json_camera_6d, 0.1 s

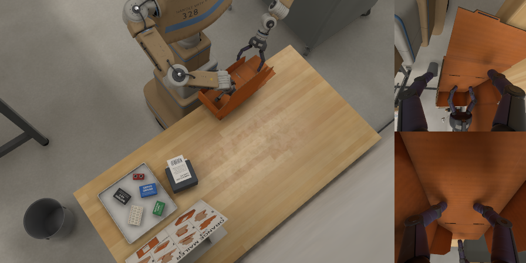R 181 -196 1778, 27 9 96, -65 -72 25, 49, tips 0 -33 146, 0 33 147. L 269 -354 1821, -32 76 56, 86 48 -16, 105, tips 0 61 146, 0 -61 147. Base. Camera 1613, 3 -35 -94
{"right": {"position": [0.181, -0.196, 1.778], "rotation": [-0.711, 0.691, 0.131, -0.652, -0.717, 0.248], "gripper": 0.049, "thumb": [0.000, -0.033, 0.146], "index": [0.000, 0.033, 0.147]}, "left": {"position": [0.269, -0.354, 1.821], "rotation": [0.394, -0.434, 0.810, 0.860, 0.484, -0.160], "gripper": 0.105, "thumb": [0.000, 0.061, 0.146], "index": [0.000, -0.061, 0.147]}, "base": [0.000, 0.000, 0.000]}

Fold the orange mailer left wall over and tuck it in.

{"right": {"position": [0.179, -0.192, 1.786], "rotation": [-0.709, 0.694, 0.122, -0.653, -0.712, 0.258], "gripper": 0.052, "thumb": [0.000, -0.034, 0.147], "index": [0.000, 0.033, 0.149]}, "left": {"position": [0.288, -0.333, 1.812], "rotation": [0.403, -0.436, 0.804, 0.856, 0.490, -0.164], "gripper": 0.105, "thumb": [0.000, 0.060, 0.146], "index": [0.000, -0.060, 0.146]}, "base": [0.000, 0.000, 0.000]}
